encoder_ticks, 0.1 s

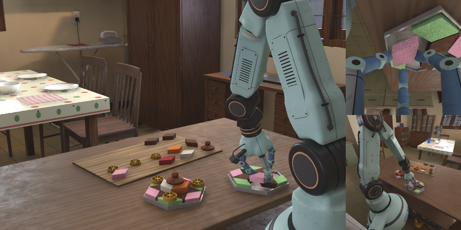R joints 120 18 140 -32 25 45, -281 -246 59, -39 10 -92, -67 -71 20, 35, tips 0 -28 146, 24 15 146, -17 10 144. Torso joints 154. Base. Camera 846 243 551, -78 -57 -25, -59 81 -1
3412,2250,3645,1680,2331,2559,35,0,-28,146,24,15,146,-17,10,144,154,0,0,2048

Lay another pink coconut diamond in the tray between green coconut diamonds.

3423,2252,3661,1656,2326,2591,20,0,-22,144,19,8,144,-17,10,144,154,0,0,2048
